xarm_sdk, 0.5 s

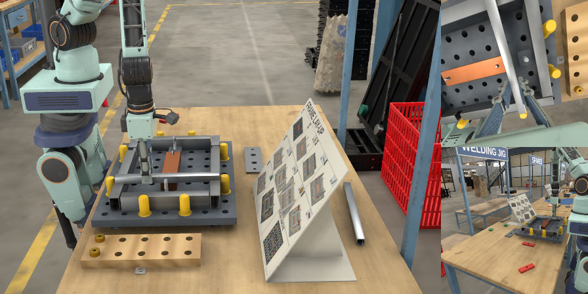R 273 -345 919, 0 5 -100, 1 -100 -5, 19. Base. Camera 465 -1492 1523, 0 91 -42, 100 -1 -2
arm.set_servo_cartesian([273.2, -344.6, 919.4, -177.3, -0.2, 0.5])
arm.set_gripper_position(119)
base.move(0.0, 0.0, 0.0)

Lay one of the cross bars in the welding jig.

arm.set_servo_cartesian([273.2, -343.1, 909.2, -179.8, -0.3, 0.5])
arm.set_gripper_position(49)
base.move(-0.1, -0.2, 0.0)
